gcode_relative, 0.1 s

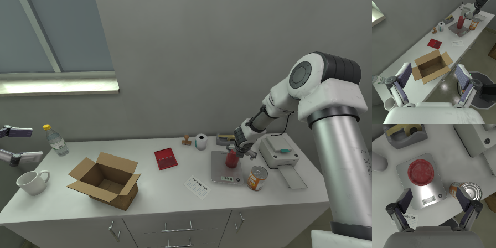R 591 -430 159, 32 -31 -89, -67 -74 1, 96. L 551 278 455, 46 -68 -58, -87 -48 -12, 96. Camera 141 -22 764, 76 -22 -61, -27 -96 0

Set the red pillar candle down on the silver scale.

T1 G91 G1 X8.2 Y3.0 Z-0.3
T2 G91 G1 X-0.7 Y0.1 Z0.2
